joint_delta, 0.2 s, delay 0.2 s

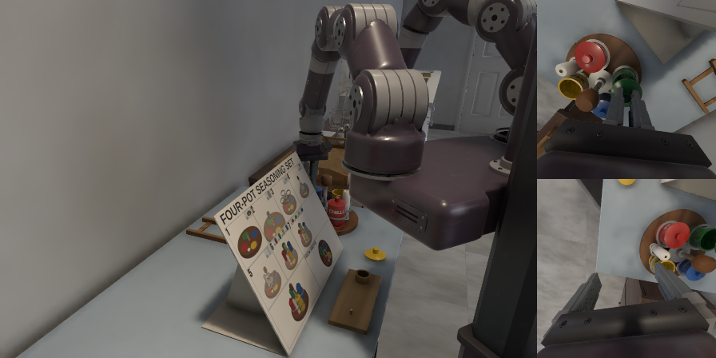R joints -9 33 27 101 2 19 33, 420 -130 179, 0 1 -100, 43 90 1, 94. L joints -16 49 27 70 0 34 4, 503 61 144, -1 1 -100, 22 98 1, 15. Torso joints 841. Base. Camera -434 629 582, 84 -39 -37, -42 -91 1

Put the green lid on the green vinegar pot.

R637501476471486554376501 L497520504489504484499496 B500500500
